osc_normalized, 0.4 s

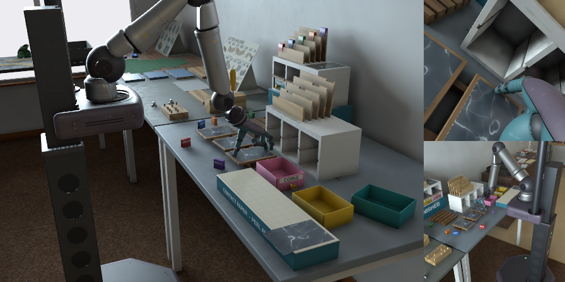R 523 -54 35, 0 0 -100, 100 5 0, 96, tips 16 -19 121, 23 110 123, 6 122 121, -10 40 66, -21 39 59. Base. Camera -104 -1332 630, 33 87 -36, 93 -36 -3

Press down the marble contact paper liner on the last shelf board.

[-0.002, 0.000, 0.002, 0.000, 0.000, 0.000, -0.85, -0.004, 0.024, 0.010, 0.005, -0.019, 0.009, 0.000, -0.089, 0.027, 0.000, 0.000, 0.000, 0.000, 0.000, 0.000, 0.000, 0.000, 0.000]
